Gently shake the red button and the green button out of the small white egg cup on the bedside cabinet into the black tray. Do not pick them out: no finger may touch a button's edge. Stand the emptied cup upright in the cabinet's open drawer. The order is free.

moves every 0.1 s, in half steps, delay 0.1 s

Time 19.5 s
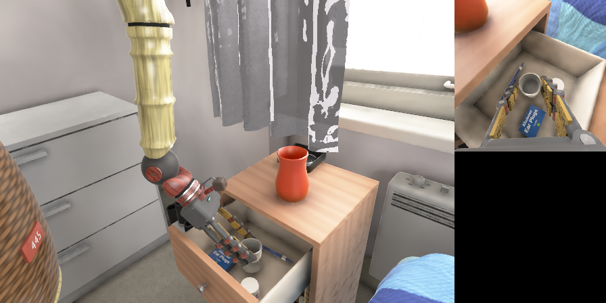C527 R501625367563576485478498402051e459468380

R498496499
hold
hold
hold
hold
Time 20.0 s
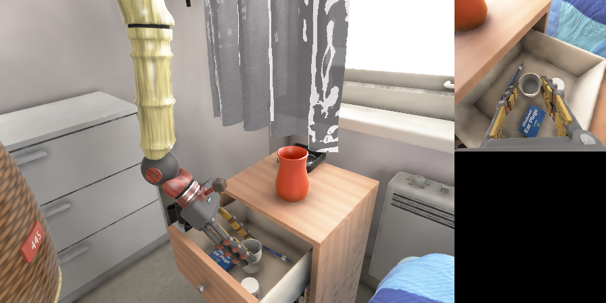C527 R500625367563576485478498402051e459468380

hold
R498496499500500500524
hold
hold
hold
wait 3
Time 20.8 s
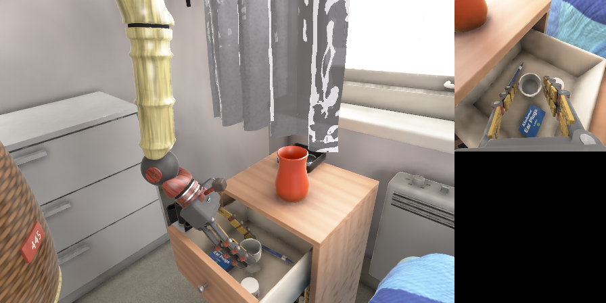C527 R500625367563576484478498402068e459468380

hold
hold
R497486500
R494466501
R488448498
R480438493497498500500
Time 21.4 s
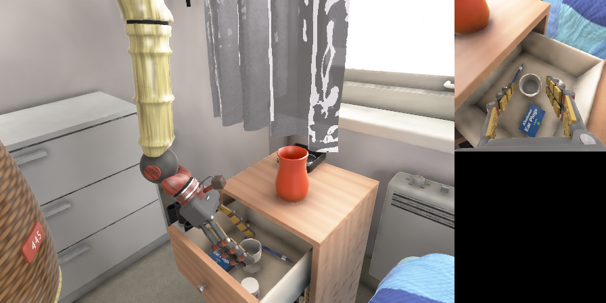C527 R500621367563576485478498402075e458462380

R473430488495494503500
R469424484493492505500
R469416487495494503500
R473408495
R482408509501502498500
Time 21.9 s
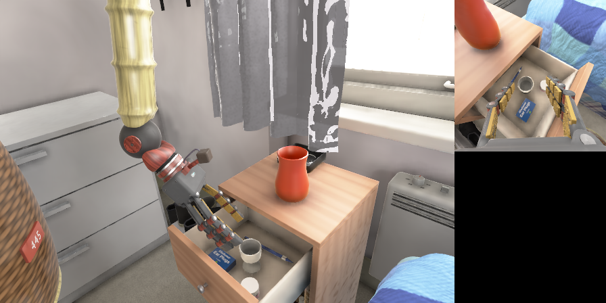C527 R493602364562577485483494402075e452442379

R492420519503506497500
R497438519505508497500
R499454517505508497500
R499470510
hold
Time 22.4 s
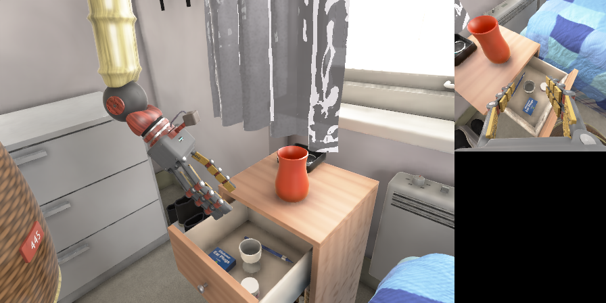C527 R491585369563576484478498402075e446428379

hold
hold
hold
hold
hold
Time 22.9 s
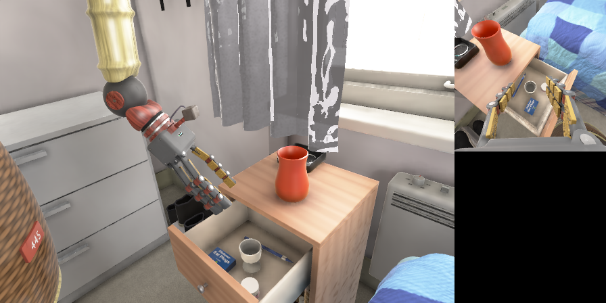C527 R491585369563576484478498403075e446428379

hold
hold
hold
hold
hold
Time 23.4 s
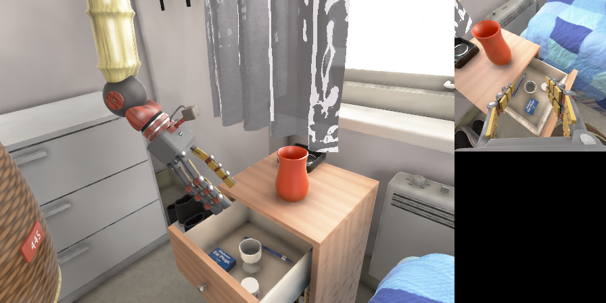C527 R491585369563576484478498403075e446428379

done
